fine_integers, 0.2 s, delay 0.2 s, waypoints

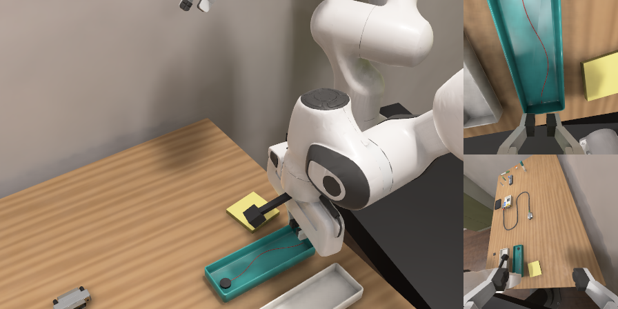R 437 -379 374, 69 30 -66, 6 -93 -36, 80. L 364 -83 64, 3 -5 -100, 1 -100 5, 14. Camera 715 443 756, -30 -70 -64, -92 39 0
43680,-37860,37424,-25687,1208,-10407,8000,36417,-8330,6366,30924,209,526,1388

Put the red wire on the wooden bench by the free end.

43640,-37896,37432,-25669,1195,-10397,8000,36201,-8538,4624,31419,-69,117,1388
